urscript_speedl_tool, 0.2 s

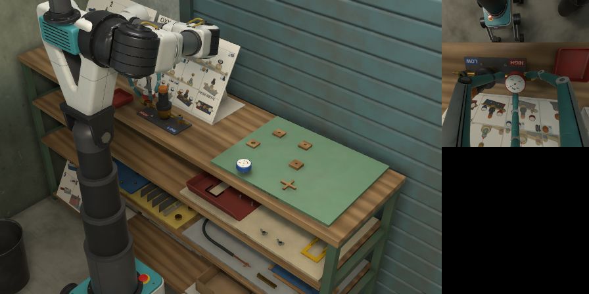R -263 1043 1772, 11 99 -9, -30 12 95, 56, tips 0 -34 200, 30 17 200, -29 17 200. Base. Camera 1971, 0 59 81, 100 -1 0

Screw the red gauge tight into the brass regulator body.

speedl(in_tool([0.000, 0.000, 0.000, 0.00, 0.04, -2.08]), a=5)
rq_move(174)
set_thumb([0.000, 0.000, 0.000])
set_index([0.000, 0.000, 0.000])
set_middle([0.000, 0.000, 0.000])
set_base([0.000, 0.000, 0.00])
